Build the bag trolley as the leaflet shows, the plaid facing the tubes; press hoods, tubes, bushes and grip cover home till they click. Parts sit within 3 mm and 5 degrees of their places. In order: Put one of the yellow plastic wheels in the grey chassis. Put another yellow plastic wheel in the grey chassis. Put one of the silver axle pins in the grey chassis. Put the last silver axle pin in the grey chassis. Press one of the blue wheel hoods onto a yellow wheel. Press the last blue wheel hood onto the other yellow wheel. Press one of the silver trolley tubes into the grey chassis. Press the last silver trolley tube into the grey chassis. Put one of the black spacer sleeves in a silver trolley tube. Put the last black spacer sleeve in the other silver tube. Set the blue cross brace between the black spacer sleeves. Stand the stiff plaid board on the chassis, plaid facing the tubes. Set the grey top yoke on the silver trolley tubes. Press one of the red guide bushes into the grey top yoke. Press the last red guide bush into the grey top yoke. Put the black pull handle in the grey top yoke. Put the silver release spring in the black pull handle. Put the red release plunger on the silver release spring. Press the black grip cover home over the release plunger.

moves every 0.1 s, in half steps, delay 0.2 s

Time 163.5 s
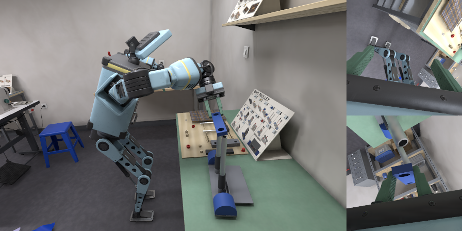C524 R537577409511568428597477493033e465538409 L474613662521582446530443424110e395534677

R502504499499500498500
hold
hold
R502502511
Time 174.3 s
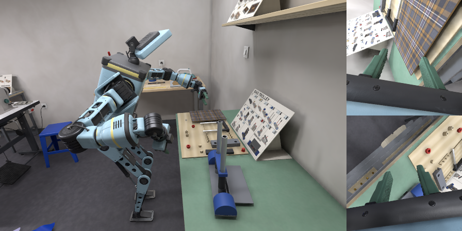C524 R484619429518582554526443578047e399583401 L562632611524543413493590542062e478578663

L501540487473502491500
L502532477480500494500
L507518470488500496500
L508506469
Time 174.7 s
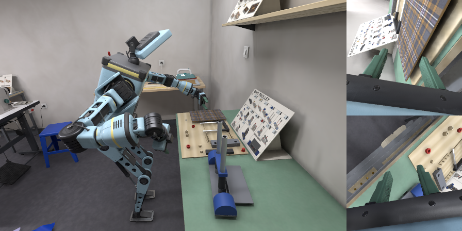C524 R484619429518582554526443578047e399583401 L562641608525523406498597523062e480592655

L508504471
R500502500 L504504481
hold
L501504494500500500460
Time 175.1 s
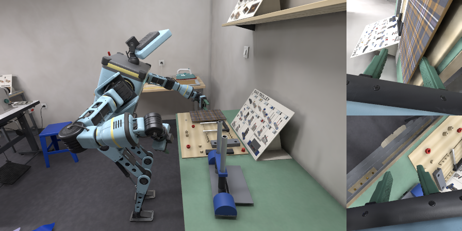C524 R484619429518582554526443578047e399583401 L563644603526517405500598518061e482596650

L501504494500500500460
L501500497498500501460
L500498500500500500461
hold
